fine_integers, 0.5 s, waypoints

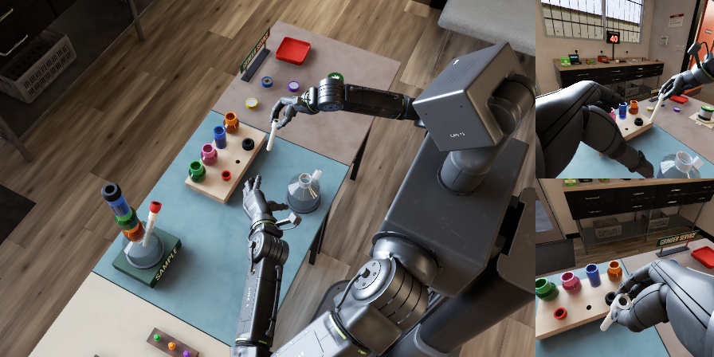R 518 -216 209, 26 55 -80, 80 -59 -14, 14, tips 13 27 104, 20 53 105, 5 54 105, -8 34 48, -18 34 43. L 403 17 262, 0 -77 -64, -94 22 -27, 81, tips 13 10 103, 18 -89 104, 3 -90 105, -11 -90 102, -24 -88 86. Base. Camera 121 509 1257, 27 -45 -85, -86 -50 0
51847,-21575,20889,-23895,-11388,-6900,1366,1268,2709,10382,2039,5291,10491,466,5379,10503,-790,3426,4781,-1808,3388,4328,40336,1692,26197,14194,-20300,9514,8060,1264,1031,10331,1774,-8902,10426,332,-8951,10525,-1055,-9011,10209,-2364,-8790,8573,0,0,0

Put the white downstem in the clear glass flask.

39494,-28567,20952,-21846,-7901,-8876,16,1502,4981,9447,1815,4015,10027,472,4086,9878,-888,3540,4668,-1811,3503,4315,40336,1682,26192,14204,-20297,9517,8060,1263,1029,10332,1775,-8898,10428,332,-8947,10526,-1057,-9014,10208,-2365,-8788,8574,-6,20,2
